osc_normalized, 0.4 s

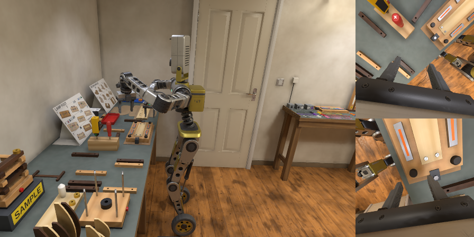R 278 -173 101, 0 1 -100, 99 -16 0, 58. L 412 268 299, 7 -14 -99, -89 -46 0, 64. Base. Camera 228 1566 742, -10 -93 -35, -99 9 5

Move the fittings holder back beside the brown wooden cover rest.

[0.075, -0.327, 0.079, 0.071, -0.042, -0.798, -1.00, 0.000, 0.000, 0.000, 0.000, 0.000, 0.000, -0.16, 0.000, 0.000, 0.000]
